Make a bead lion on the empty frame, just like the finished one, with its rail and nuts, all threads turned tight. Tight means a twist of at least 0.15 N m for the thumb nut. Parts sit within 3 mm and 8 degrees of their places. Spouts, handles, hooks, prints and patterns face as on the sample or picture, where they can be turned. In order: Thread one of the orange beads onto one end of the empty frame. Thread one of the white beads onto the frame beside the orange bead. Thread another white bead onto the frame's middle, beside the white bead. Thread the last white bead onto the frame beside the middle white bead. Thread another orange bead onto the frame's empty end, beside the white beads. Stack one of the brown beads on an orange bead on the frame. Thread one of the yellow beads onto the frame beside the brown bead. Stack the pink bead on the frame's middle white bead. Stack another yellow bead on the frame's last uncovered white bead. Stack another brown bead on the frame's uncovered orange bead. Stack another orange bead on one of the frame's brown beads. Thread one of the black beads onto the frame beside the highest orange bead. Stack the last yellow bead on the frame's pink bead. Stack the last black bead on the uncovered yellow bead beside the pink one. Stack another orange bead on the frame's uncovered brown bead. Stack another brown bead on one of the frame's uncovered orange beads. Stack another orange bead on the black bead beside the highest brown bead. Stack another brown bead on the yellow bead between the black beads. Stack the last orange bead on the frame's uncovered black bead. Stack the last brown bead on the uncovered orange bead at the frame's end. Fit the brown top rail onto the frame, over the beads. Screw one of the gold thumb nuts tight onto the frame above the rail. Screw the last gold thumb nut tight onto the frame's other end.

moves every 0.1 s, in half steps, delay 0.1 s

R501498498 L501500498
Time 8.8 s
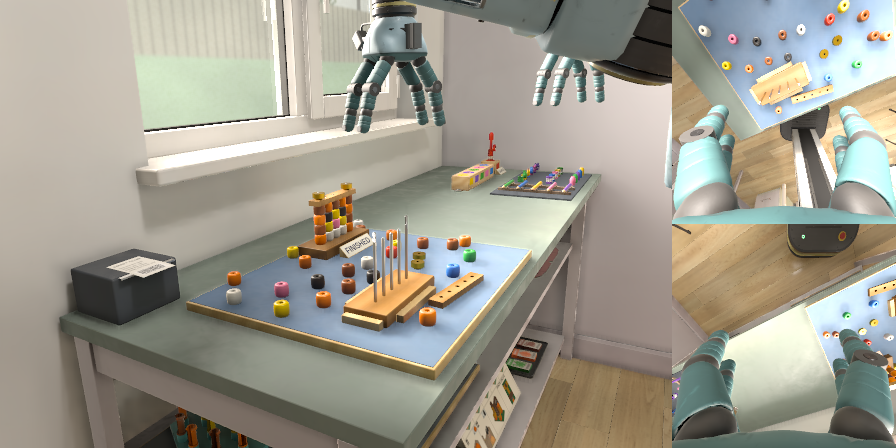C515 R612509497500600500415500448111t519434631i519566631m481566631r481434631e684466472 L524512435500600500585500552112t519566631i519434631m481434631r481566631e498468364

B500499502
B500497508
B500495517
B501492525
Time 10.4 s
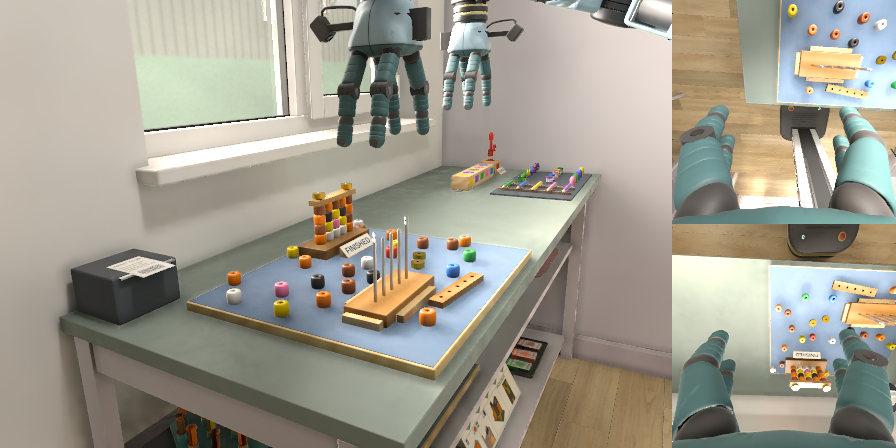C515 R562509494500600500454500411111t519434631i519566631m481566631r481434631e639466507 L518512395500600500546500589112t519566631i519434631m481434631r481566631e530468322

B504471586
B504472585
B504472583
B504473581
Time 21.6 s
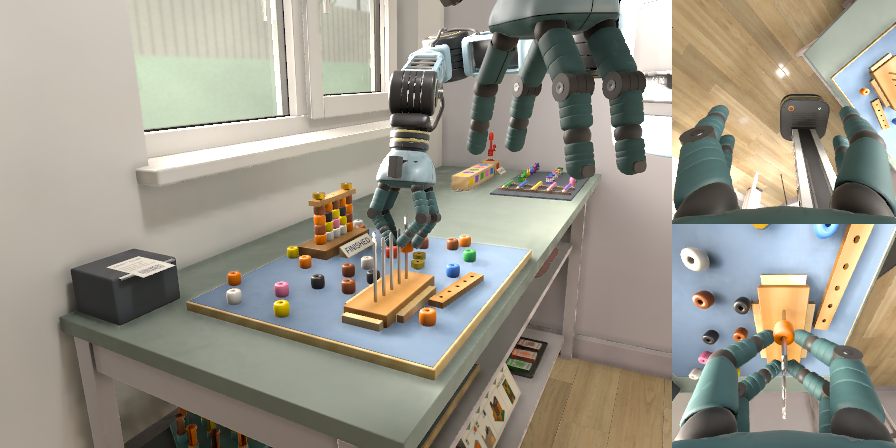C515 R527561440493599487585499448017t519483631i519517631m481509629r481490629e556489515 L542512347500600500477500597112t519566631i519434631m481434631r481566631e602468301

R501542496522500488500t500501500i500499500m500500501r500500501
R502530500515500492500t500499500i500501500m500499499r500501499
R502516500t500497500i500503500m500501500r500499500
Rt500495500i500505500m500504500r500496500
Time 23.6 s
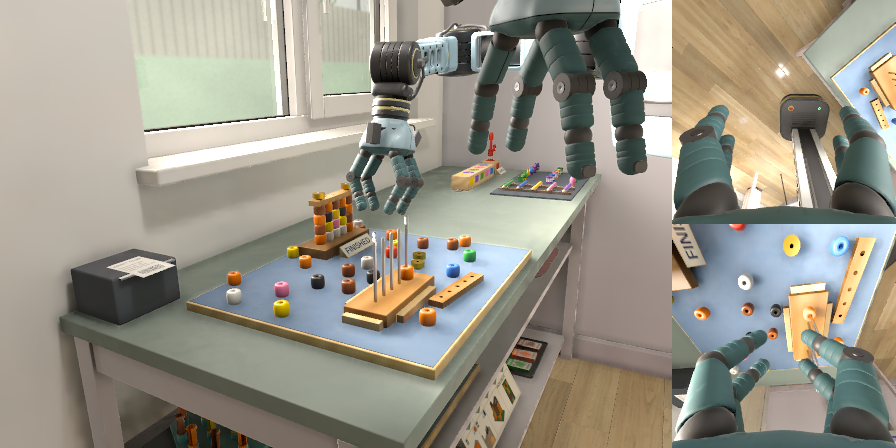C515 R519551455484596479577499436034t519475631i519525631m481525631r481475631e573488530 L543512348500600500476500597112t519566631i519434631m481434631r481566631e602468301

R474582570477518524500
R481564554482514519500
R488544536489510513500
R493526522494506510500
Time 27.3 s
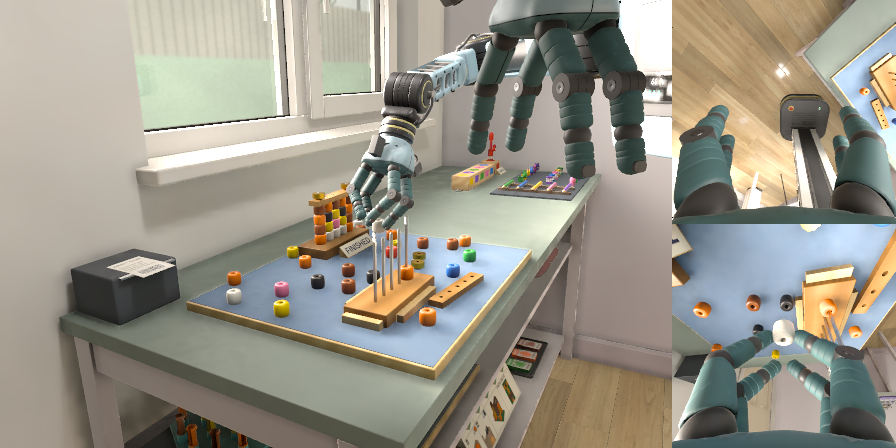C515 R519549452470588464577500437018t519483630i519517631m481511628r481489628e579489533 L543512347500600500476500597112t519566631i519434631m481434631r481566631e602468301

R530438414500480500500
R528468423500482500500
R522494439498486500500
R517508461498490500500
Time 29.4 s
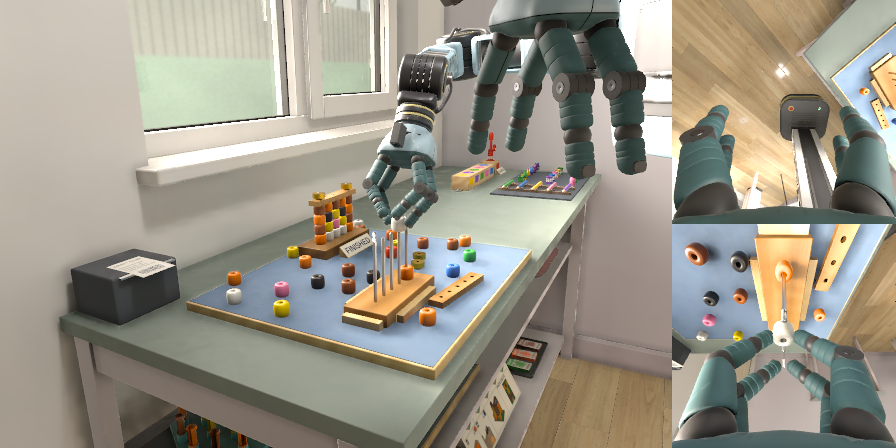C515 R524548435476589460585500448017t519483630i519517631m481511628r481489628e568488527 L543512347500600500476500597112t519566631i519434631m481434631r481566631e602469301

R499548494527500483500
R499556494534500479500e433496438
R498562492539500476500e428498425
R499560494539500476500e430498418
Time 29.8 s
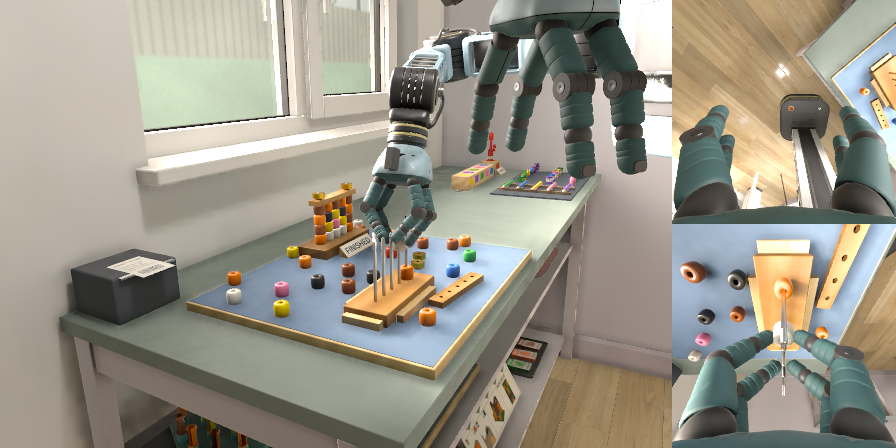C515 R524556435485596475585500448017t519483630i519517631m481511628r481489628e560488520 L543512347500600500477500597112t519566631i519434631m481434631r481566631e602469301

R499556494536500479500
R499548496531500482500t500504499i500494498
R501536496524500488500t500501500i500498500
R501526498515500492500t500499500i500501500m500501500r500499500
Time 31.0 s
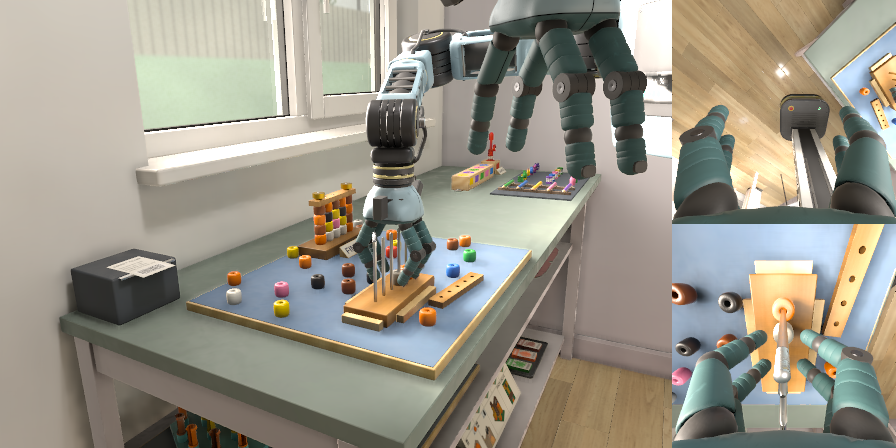C515 R523569434500600500585500448034t519475631i519525631m481523631r481477631e548490503 L543512347500600500476500597112t519566631i519434631m481434631r481566631e602469301

R501434506
R500404515498502500500
R498384523499504502500
R498374533497504503500
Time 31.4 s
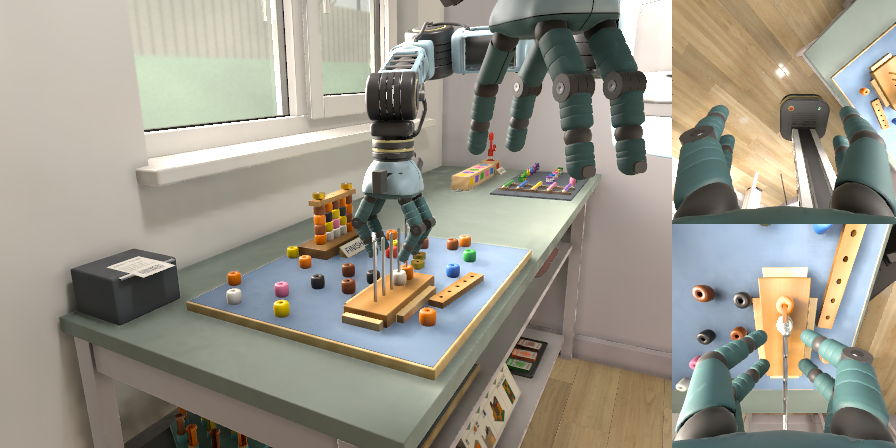C515 R523555436499600499585500447034t519475631i519525631m481525631r481475631e550485507 L543512347500600500477500597112t519566631i519434631m481434631r481566631e602469301

R495392555495506503500
R491428587491510506500
R487462614487512507500
R487484631486514510500
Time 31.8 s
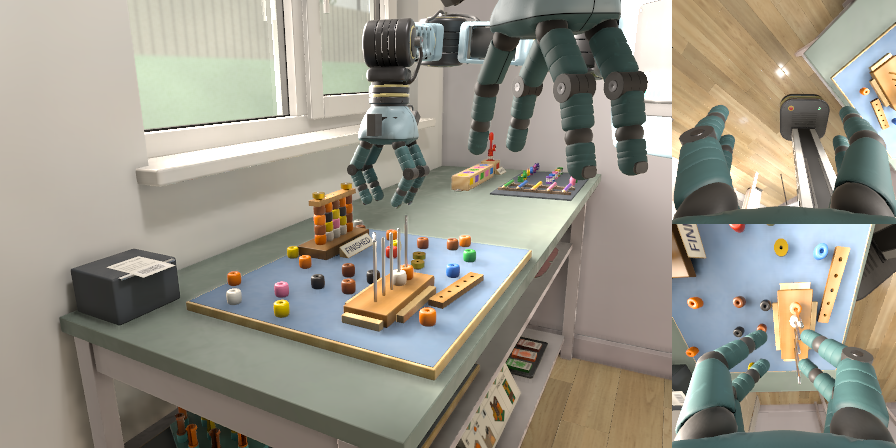C515 R521540448496600494582500443034t519475631i519525631m481525631r481475631e560482519 L543512347500600500476500597112t519566631i519434631m481434631r481566631e602469301

R488492635486514510500
R488496635488516511500
R486496635488516511500
R486496633489516513500
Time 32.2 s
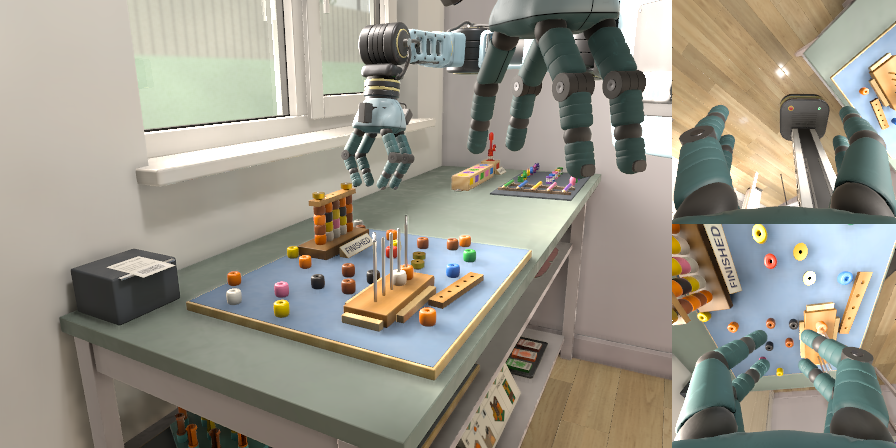C515 R519539468490599487577500437034t519475631i519525631m481525631r481475631e574485531 L543512348500600500476500597112t519566631i519434631m481434631r481566631e602469301

R488494633487514514500
R488494633489514513500
R488496635489514513500e581520517
R488496635489516513500e571520511
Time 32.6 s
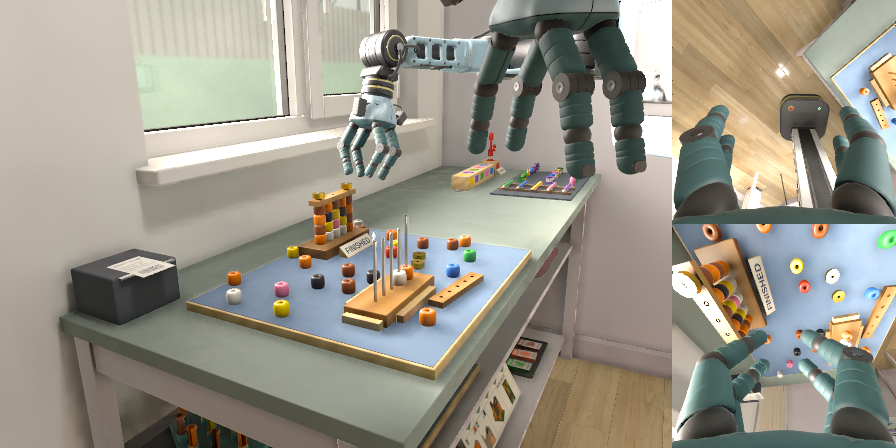C515 R515538494480596479571500430034t519475631i519525631m481525631r481475631e595489539 L543512348500600500476500597112t519566631i519434631m481434631r481566631e602469301

R488500633489516513500e562524507
R487506631489516515500
R489516629489516515500
R489524629491516515500
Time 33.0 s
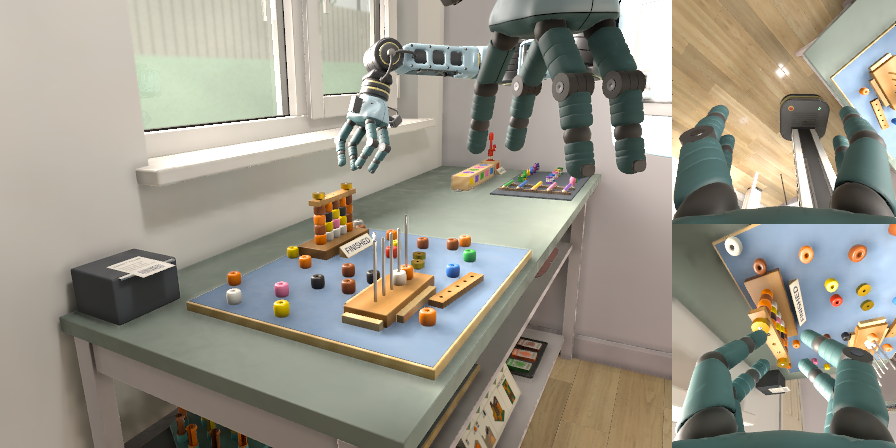C515 R512539517470592474564499424034t519475631i519525631m481525631r481475631e605493540 L543512348500600500476500597112t519566631i519434631m481434631r481566631e602469301

R491546612493512512500
R494576582496510509500
R496600550498506507500e496508499
R499606529e489508499
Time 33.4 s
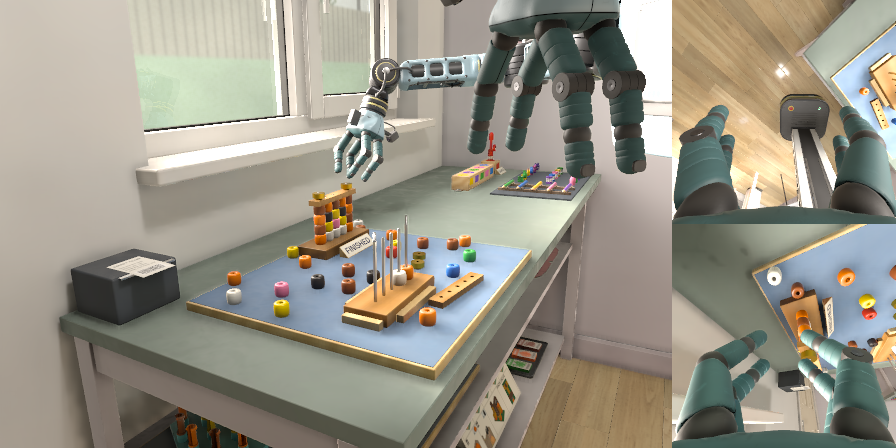C515 R511548532464589472560499420034t519475631i519525631m481525631r481475631e607493540 L543512348500600500476500597112t519566631i519434631m481434631r481566631e602469301

R500594516
R502572508500502502500
R501550504
R502530501
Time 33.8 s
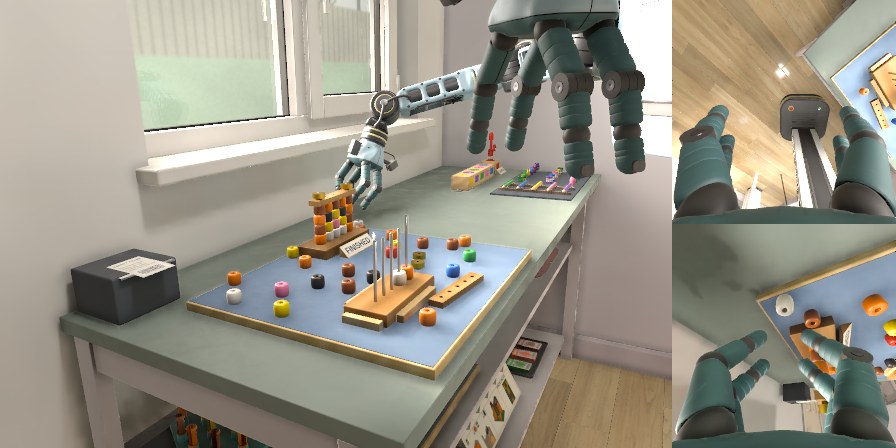C515 R510564535462588472559500419034t519475631i519525631m481525631r481475631e604494540 L542512348500600500476500597112t519566631i519434631m481434631r481566631e602469301

R502516500
R502506500
hold
hold
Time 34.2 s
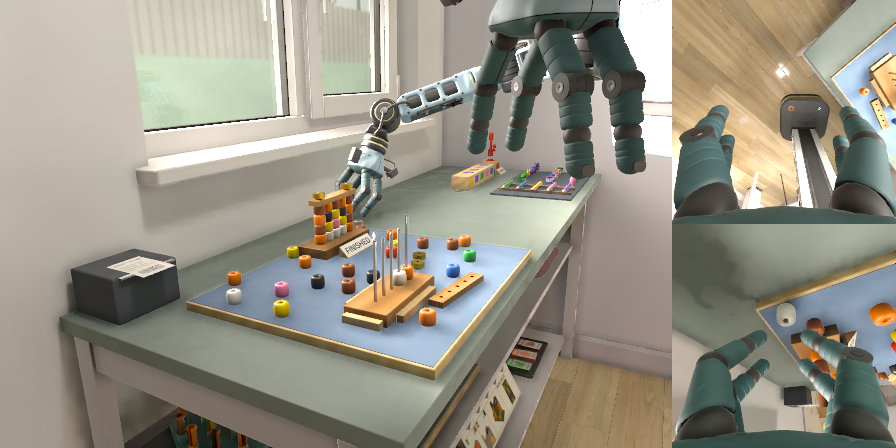C515 R510567535462588472559500419034t519475631i519525631m481525631r481475631e603494540 L543512348500600500476500597112t519566631i519434631m481434631r481566631e602469301

hold
hold
hold
R501496498
R501496496
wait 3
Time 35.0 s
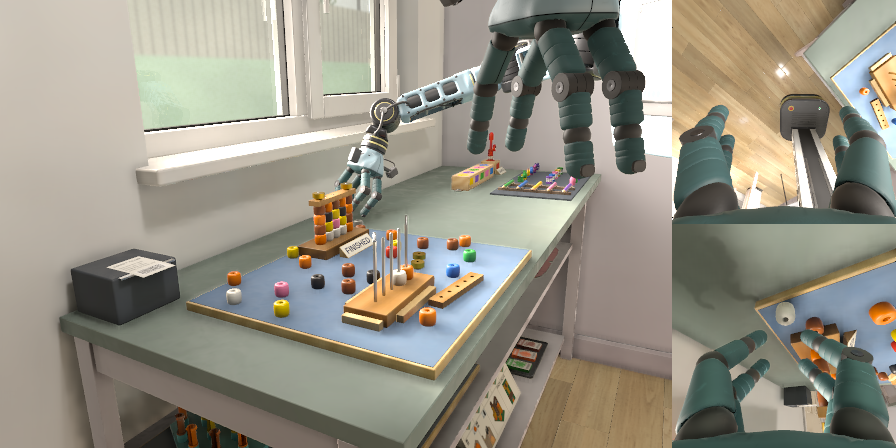C515 R510567535462588472559500419034t519475631i519525631m481525631r481475631e603494540 L543512348500600500477500597112t519566631i519434631m481434631r481566631e602469301

R504510499
R506520499
R506530499
R503530497t500505500i500495500m500496500r500504500
R501524498t500509500
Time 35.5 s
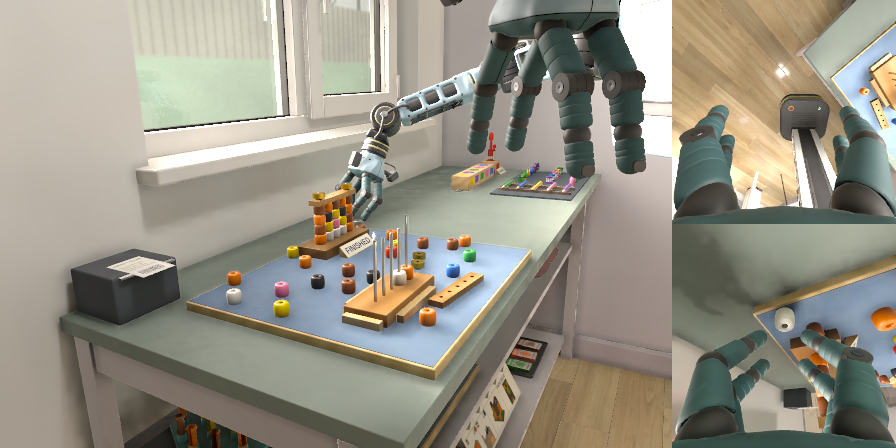C515 R510570535462588472559500419034t519475631i519525631m481525631r481475631e602494540 L543512348500600500476500597112t519566631i519434631m481434631r481566631e602469301

R502516500t500504500i500495500m500496500r500504500
R502508500t500504500i500495500m500496500r500504500
Rt500503500i500495500m500496500r500504500
Rm500496500r500504500
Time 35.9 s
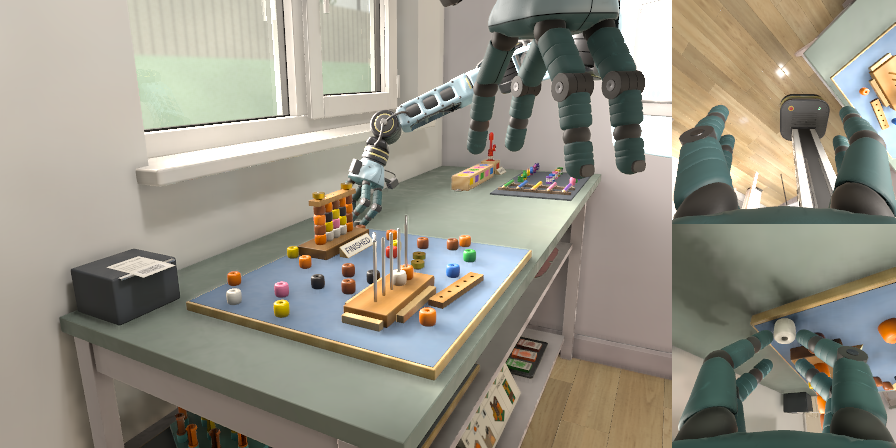C515 R510573535462588472559500419022t519481631i519520631m481520631r481479631e601494540 L542512348500600500476500597112t519566631i519434631m481434631r481566631e602469301

Rt500499500i500498499m500499500r500501500
Rt500503499i500493498m500495499r500505499
Rt500504498i500492497m500494498r500506498
R501486498t500506499i500492498m500493498r500507498
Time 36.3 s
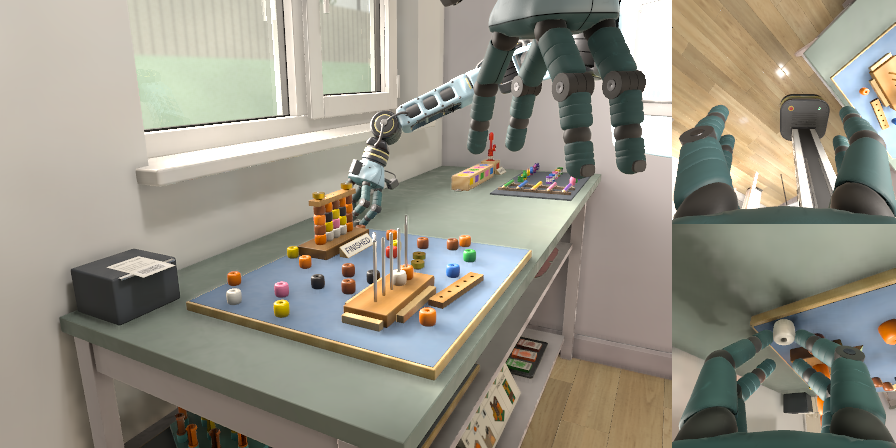C515 R510573535462588472559500419018t519482631i519517631m481516630r481484630e601494540 L543512348500600500476500597112t519566631i519434631m481434631r481566631e602469301

R501464496t500506498
R504434491i500492498
R504404484
R505384478500498500500i500491497
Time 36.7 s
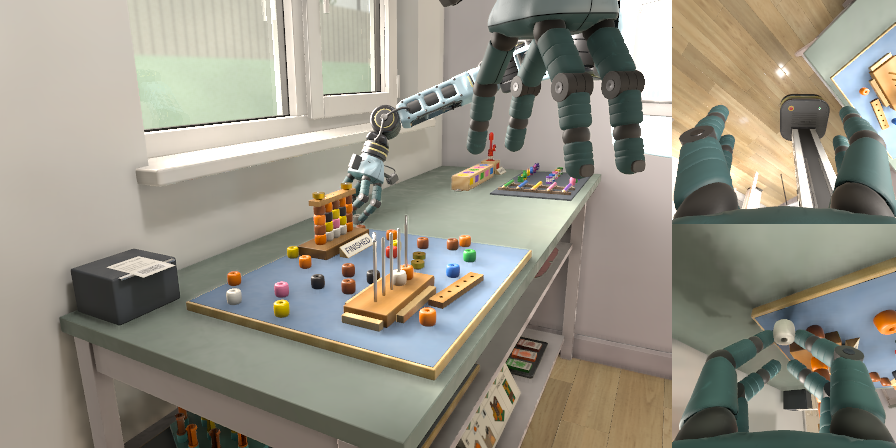C515 R510569534462588472559500419017t519484630i519517631m481511629r481489629e603493540 L542512348500600500476500597112t519566631i519434631m481434631r481566631e602469301

R504372474e523502501
R506378459500494500500
R507392436500492500500
R510418409500490500500
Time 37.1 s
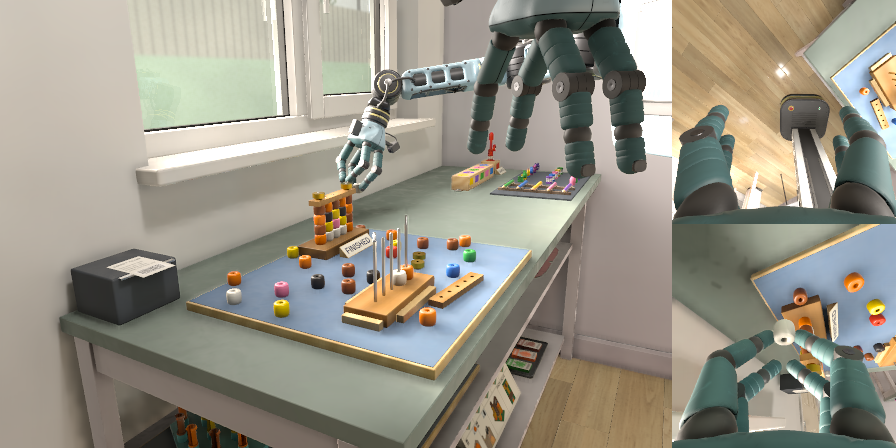C515 R511546529462588472560500420017t519484630i519517631m481511629r481489629e609493540 L543512348500600500476500597112t519566631i519434631m481434631r481566631e602468301

R511444388500488500500
R512470375498486500500
R513490369498484499500e482498500
R514502367498484499500e473496500
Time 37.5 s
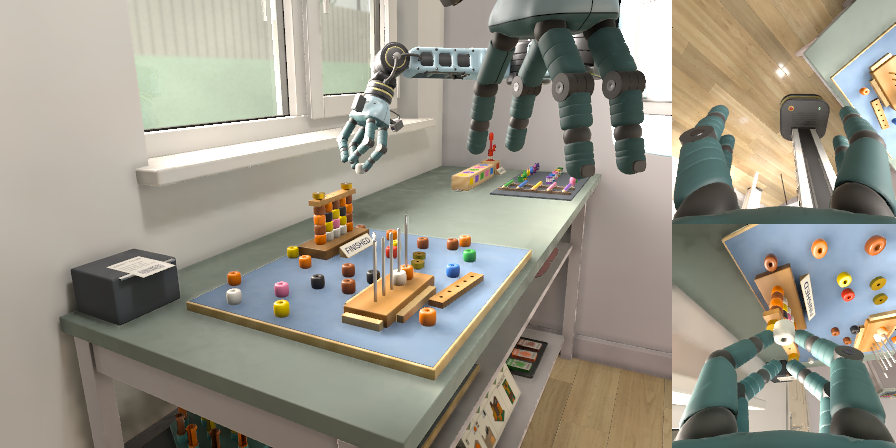C515 R513537511464588470565501424017t519484630i519517631m481511629r481489629e607492540 L543512348500600500476500597112t519566631i519434631m481434631r481566631e602468301

R514508367498486500500e462496497
R514508367498486500500e456492497
R514508365498486500500e445490495
R514508365498484500500
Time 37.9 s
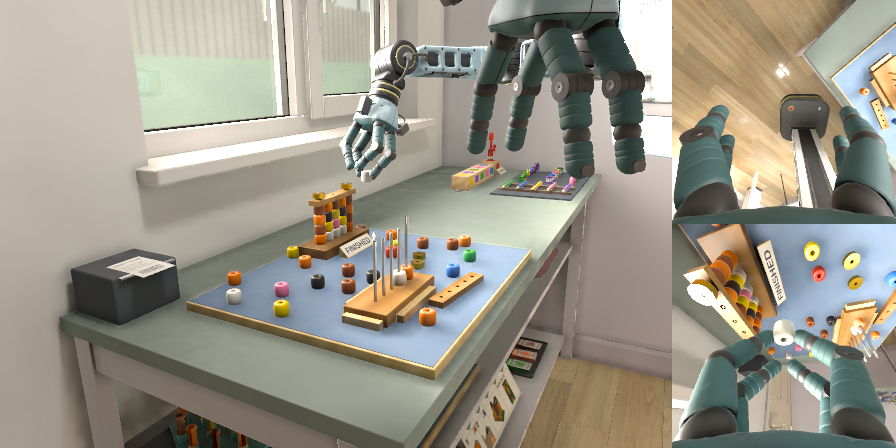C515 R515538491467588468570501429017t519484630i519517631m481511629r481489629e603491540 L542512348500600500477500597112t519566631i519434631m481434631r481566631e602469301

R514510365498484500500
R514508367498484500500
R514508367498486500500
R516508366500486500500
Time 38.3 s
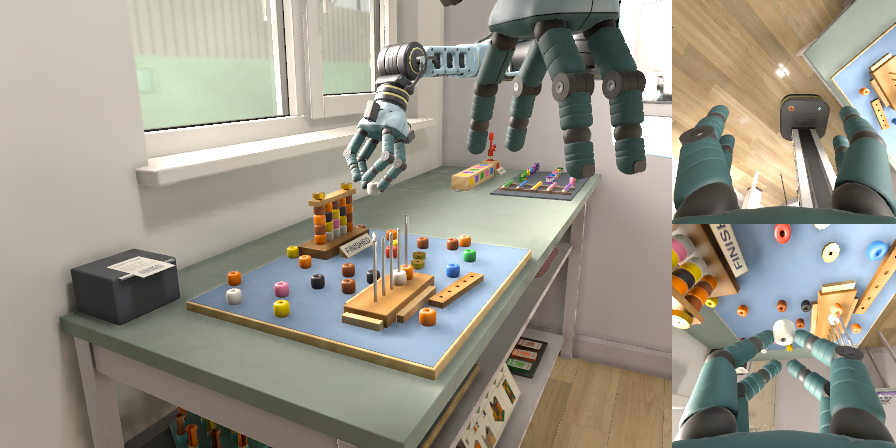C515 R517540469469588465576501435017t519484630i519517631m481511629r481489629e591489538 L542512348500600500477500597112t519566631i519434631m481434631r481566631e602469301

R516508366500486500500
R514508373500486500500e400482447
R514508383498486499500e407482443
R511506403498488500500e426482450
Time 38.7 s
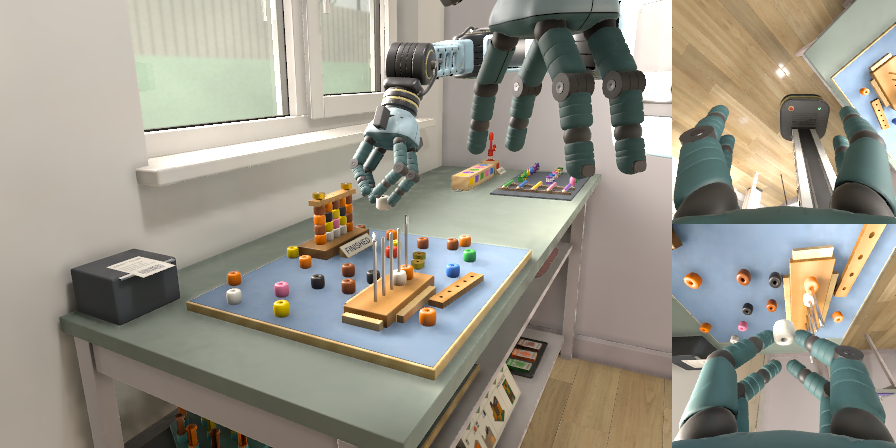C515 R519542444473589463582501443017t519484630i519517631m481511629r481489629e571486529 L542512347500600500477500597112t519566631i519434631m481434631r481566631e602469301

R508504426498492500500
R506502451498494500500
R505500470
R504500483
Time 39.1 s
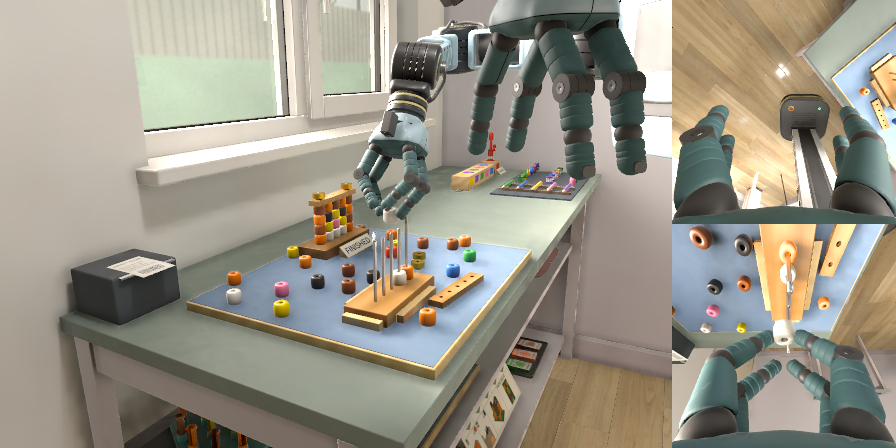C515 R521543431475588461585500447017t519484630i519517631m481511629r481489629e563484523 L543512347500600500477500597112t519566631i519434631m481434631r481566631e602469301

hold
hold
hold
hold
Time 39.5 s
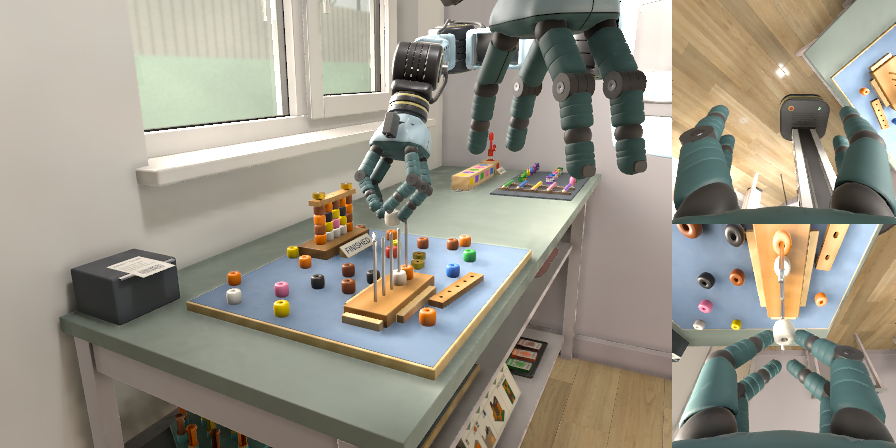C515 R521543430475588460585500447017t519484630i519517631m481511629r481489629e563484522 L543512347500600500476500597112t519566631i519434631m481434631r481566631e602469301

hold
hold
R502500501
R503500503
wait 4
R500508498
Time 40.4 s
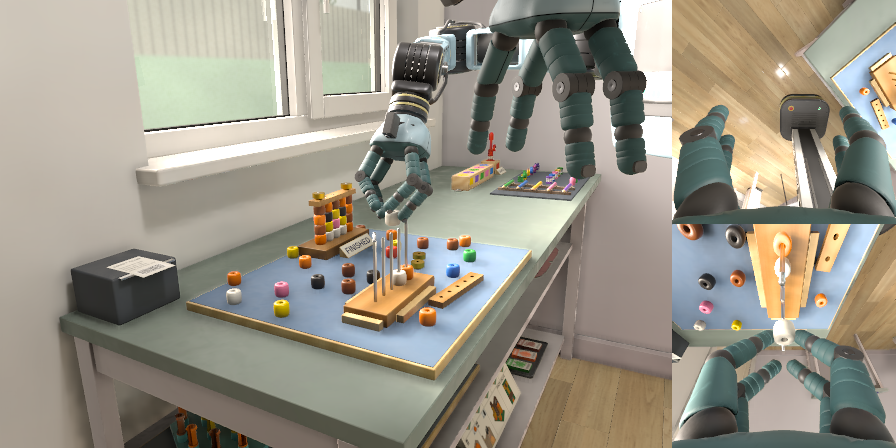C515 R521543430475588460585500447017t519484630i519517631m481511629r481489629e563484523 L543512347500600500476500597112t519566631i519434631m481434631r481566631e602469301

R500518498
R500528498
R500530500502500500500
R500532498509500496500
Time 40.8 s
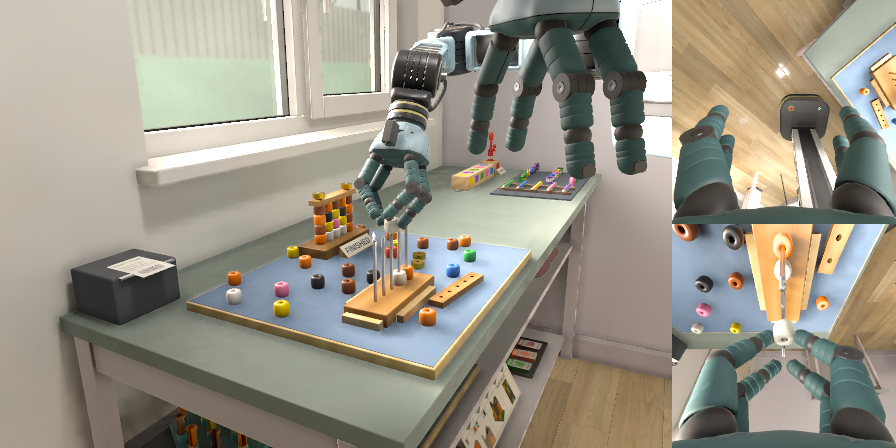C515 R521547430475588460585500447017t518484630i519517631m481511629r481489629e562486522 L543512347500600500476500597112t519566631i519434631m481434631r481566631e602469301

R499538496516500490500
R499548494527500483500
R499556494534500479500
R499562494539500476500
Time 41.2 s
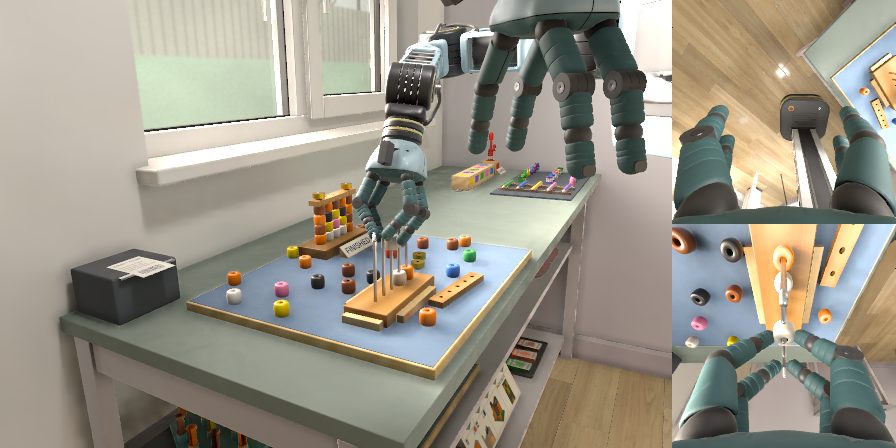C515 R520555429483595472585500447017t518484630i519517631m481511629r481489629e555486515 L543512347500600500476500597112t519566631i519434631m481434631r481566631e602469301

R499562494539500476500
R499556494536500479500e450506416
R501548496531500482500t500503500i500493498e461506427
R501536498521500486500t500501500i500498499e472506445
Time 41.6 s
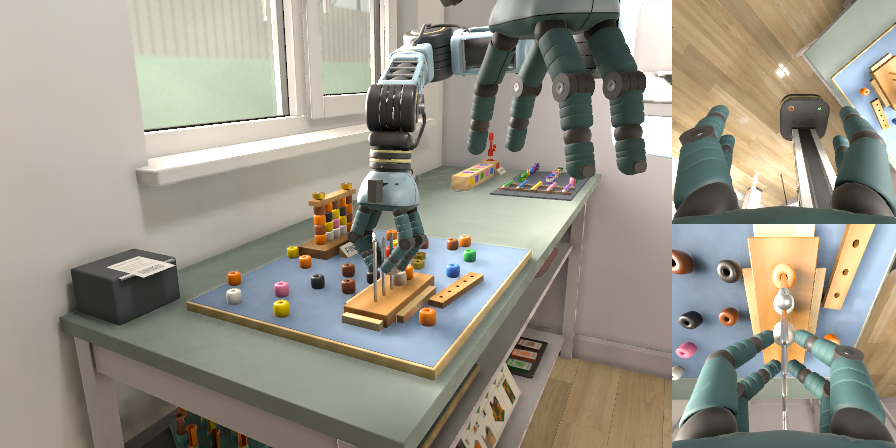C515 R520564429495599491585500447017t518484630i519517631m481511629r481489629e549487504 L542512347500600500477500597112t519566631i519434631m481434631r481566631e602469301

R501526498515500492500t500499500i500501500m500501500r500499500
R502514500507500496500t500497499i500504500m500504500r500496500
Rt500495499i500505500m500506500r500494500
Rt500492500i500507500m500511501r500489501
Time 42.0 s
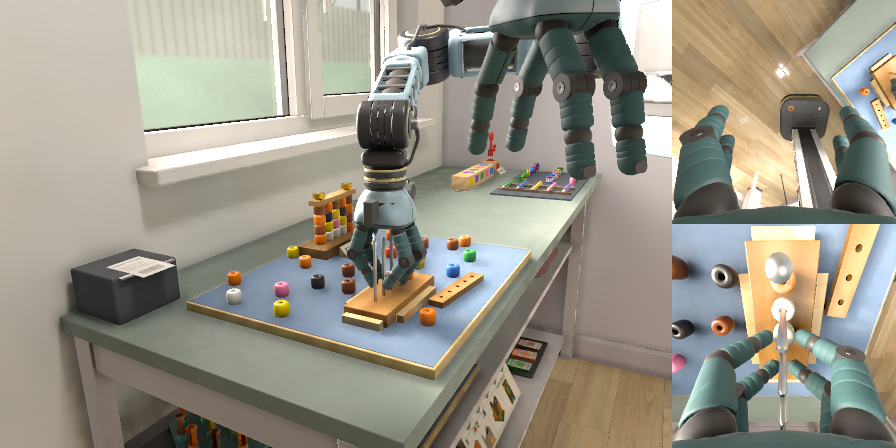C515 R520569429500600500585500447023t518480630i519520631m481513629r481487629e545488496 L543512347500600500477500597112t519566631i519434631m481434631r481566631e602469301

Rt500495501i500505500m500510502r500490502
Rm500508502r500492502
hold
R500486500m500503501r500497501
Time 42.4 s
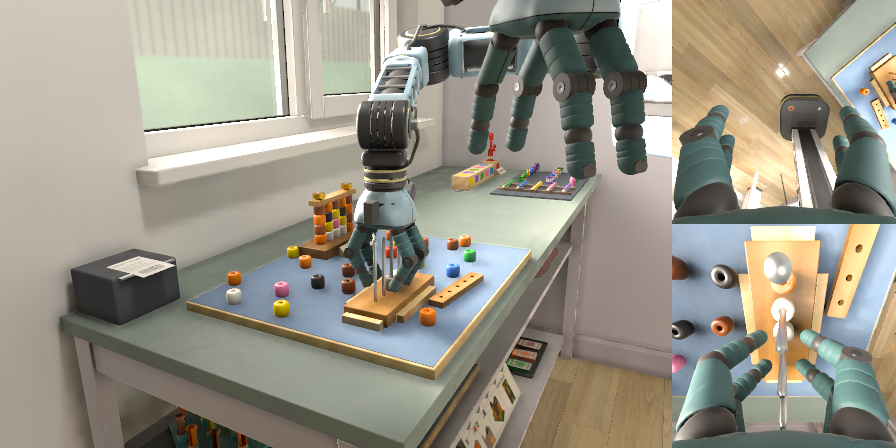C515 R520569429500600500585500447033t518475631i519525631m481523631r481477631e545488496 L543512347500600500476500597112t519566631i519434631m481434631r481566631e602469301

R500462502
R498430500
R497398503m500501500r500499500
R488378501496502501500
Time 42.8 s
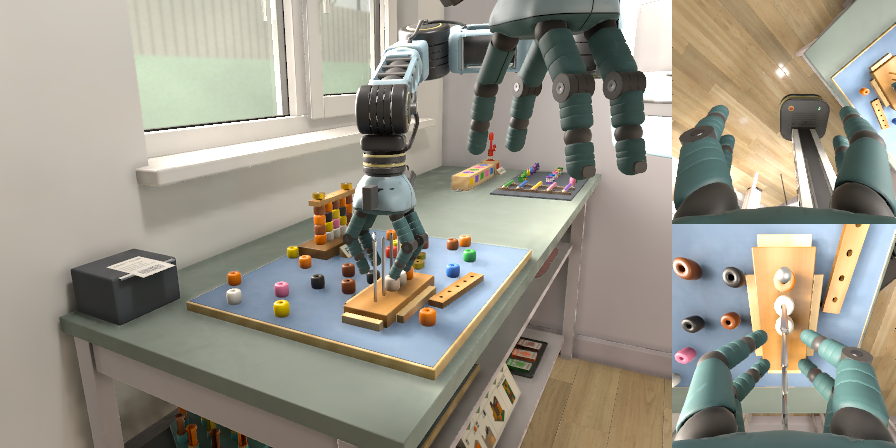C515 R520562429500600500585500447033t518475631i519525631m481524631r481476631e545486497 L543512347500600500476500597112t519566631i519434631m481434631r481566631e602469301

R478370503495504503500
R454400507489506507500
R422454511483510513500
R394510514475514516500e502516510
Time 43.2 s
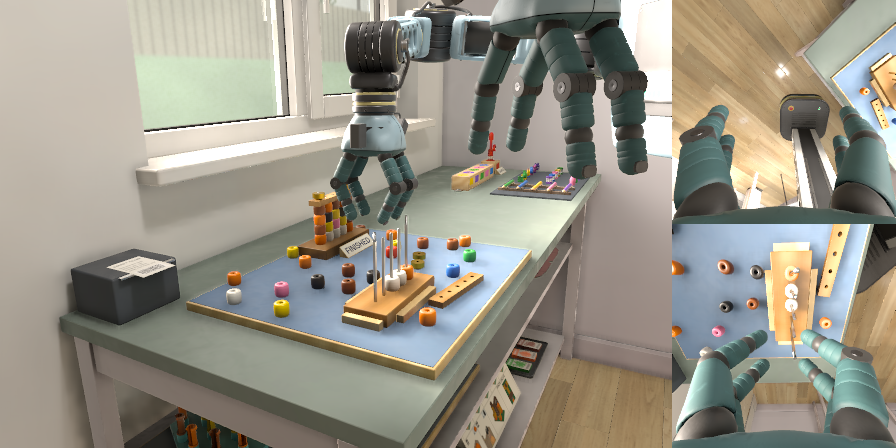C515 R512542429496600494583500445033t518475631i519525631m481525631r481475631e548479501 L543512347500600500476500597112t519566631i519434631m481434631r481566631e602469301

R380544515472514521500e500530506
R378556516471516524500e499534504
R379562518473516525500
R381562517473516525500
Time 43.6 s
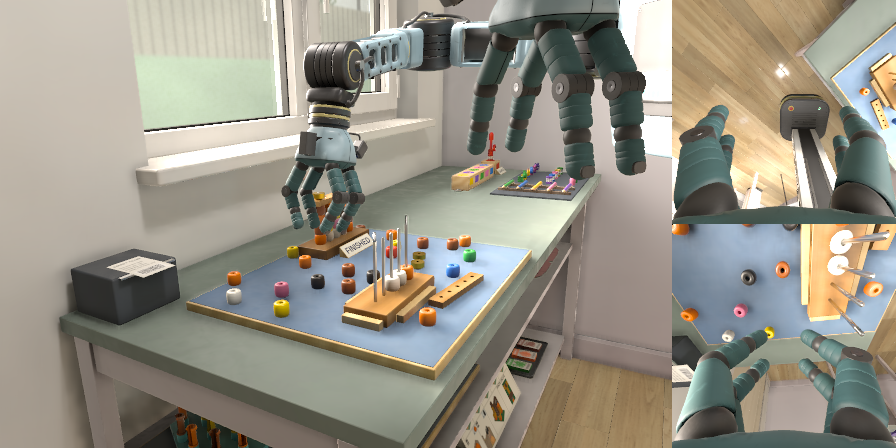C515 R494549431486597481579499438033t518475631i519525631m481525631r481475631e548483502 L542512347500600500477500597112t519566631i519434631m481434631r481566631e602469301

R378562516473516525500
R384562514473516525500
R390560515476516527500
R409550514481512523500
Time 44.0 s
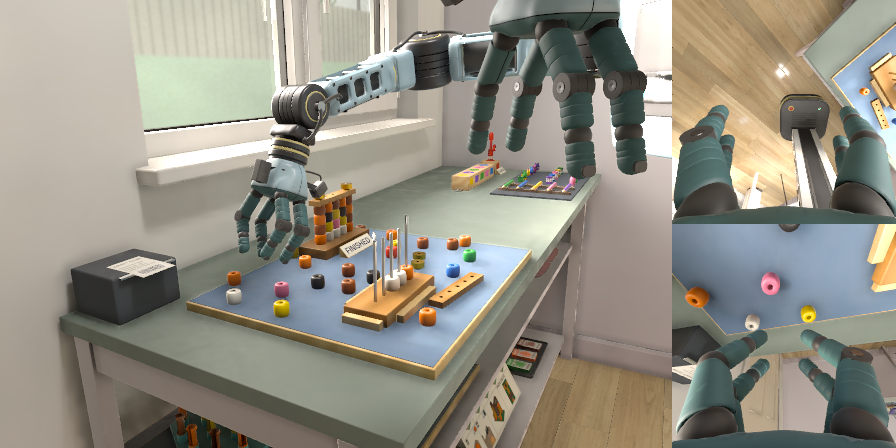C515 R473559432471590468573499432033t518475631i519525631m481525631r481475631e546491499 L543512347500600500476500597112t519566631i519434631m481434631r481566631e602469301

R431538511486510520500
R454526507491508513500
R472518505494506510500
R484510502
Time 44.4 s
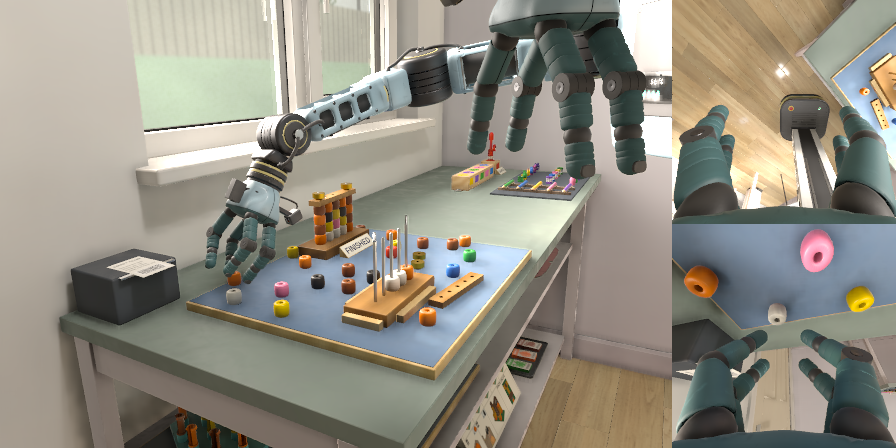C515 R461565434461584463569500428033t518475631i519525631m481525631r481475631e545498495 L543512347500600500477500597112t519566631i519434631m481434631r481566631e602469301

R494504501
R500500500499500502500
hold
hold
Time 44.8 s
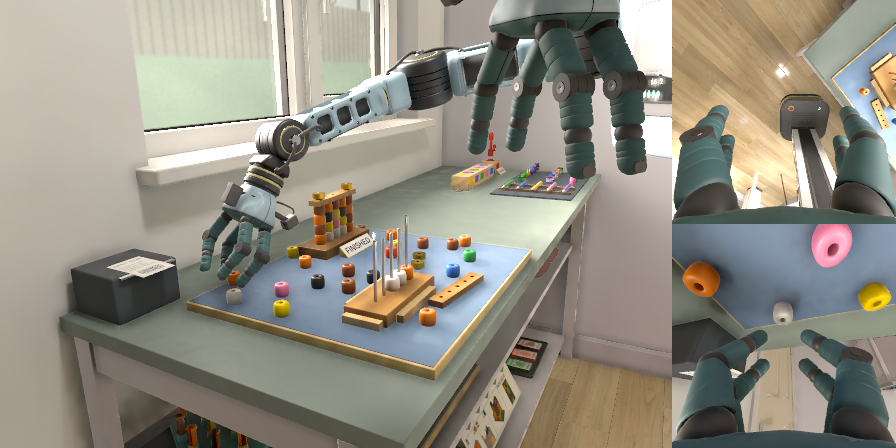C515 R459566434459583462568500427033t518475631i519525631m481525631r481475631e545499494 L543512347500600500476500597112t519566631i519434631m481434631r481566631e602469301

hold
R502510500
R502522500
R502530500
R502532500t500505500i500495500m500495500r500505500
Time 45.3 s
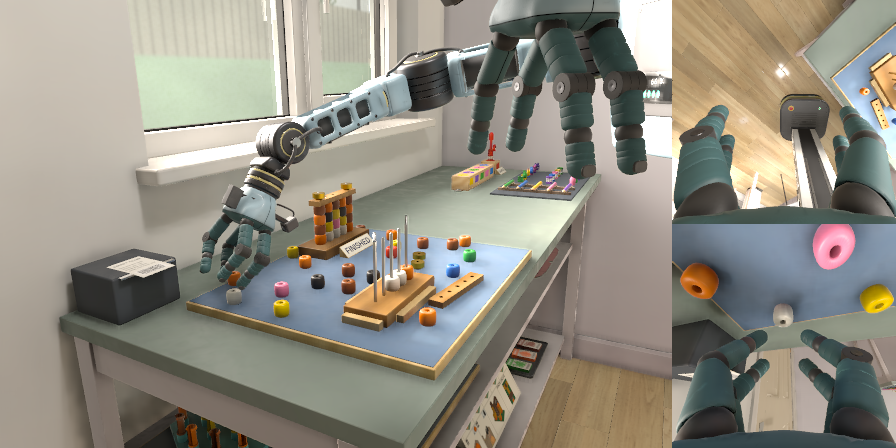C515 R459569434459583462568500427033t518475631i519525631m481525631r481475631e545501493 L543512347500600500476500597112t519566631i519434631m481434631r481566631e602469301

R502524501
R502518501t500505500i500495500m500495500r500505500
Rt500505500i500495500m500495500r500505500
Rt500504500i500495500m500495500r500505500
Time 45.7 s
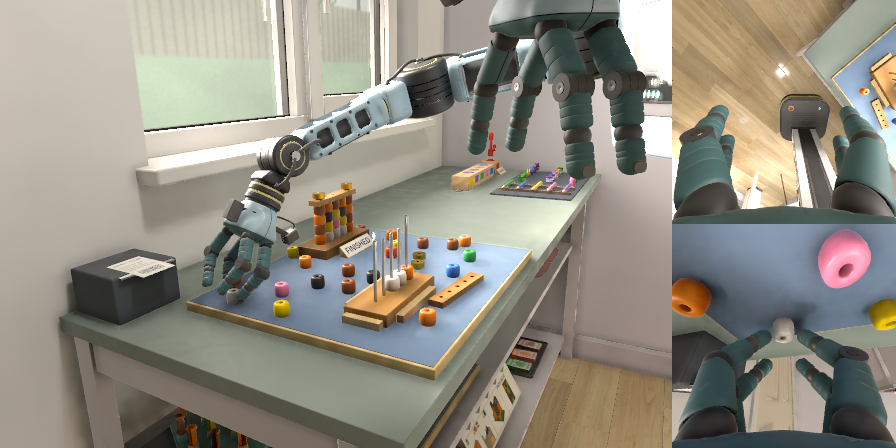C515 R459573434459583462569500427025t518480631i519521631m481521631r481479631e545502492 L543512347500600500477500597112t519566631i519434631m481434631r481566631e602469301

Rt500503499i500494498m500495498r500505498
Rt500505498i500491497m500492497r500508497
hold
Rt500506498m500494498r500506498
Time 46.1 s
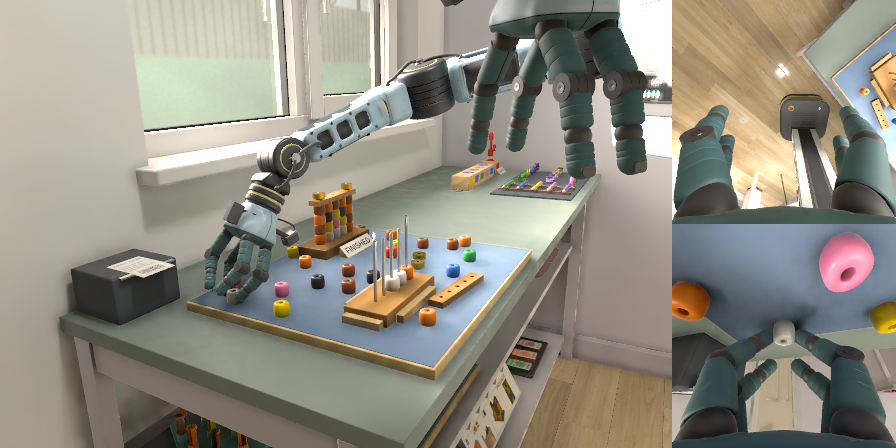C515 R459573434459583462568500427018t518483631i519517631m481513629r481486629e545503491 L543512347500600500476500597112t519566631i519434631m481434631r481566631e602469301

R508486498
R518466498500498500500i500492498m500498500r500502500
R542446494500494500500
R574436490500490500500
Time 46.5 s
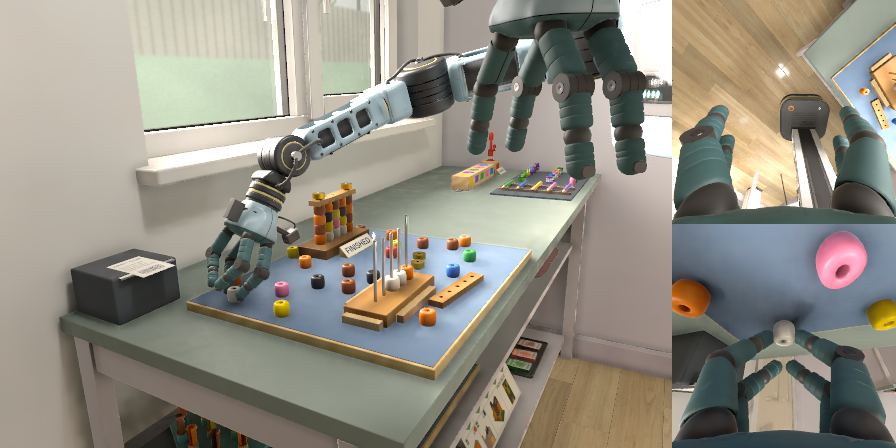C515 R460571434459583462569500427017t518484630i519517631m481509628r481491628e545501493 L542512347500600500476500597112t519566631i519434631m481434631r481566631e602469301

R603432483500486500500
R619434481500484500500e533452574
R625436479500484498500
R627438479500484498500
